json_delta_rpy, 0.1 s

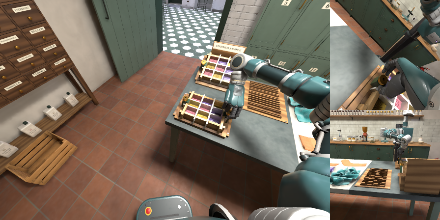R 457 -363 91, -2 0 -100, -95 32 2, 38, tips 15 20 125, 24 73 125, 6 73 125, -10 40 66, -21 39 59. Base. Camera 129 -13 558, 62 -6 -78, -10 -99 0

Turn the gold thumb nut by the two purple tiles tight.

{"arm": {"grip": 0.34, "thumb": {"thumb_x": -0.1, "thumb_y": 3.0, "thumb_z": 0.0}, "index": {"index_x": 0.0, "index_y": -2.0, "index_z": 0.0}, "middle": {"middle_x": 0.5, "middle_y": -2.5, "middle_z": 0.0}}}
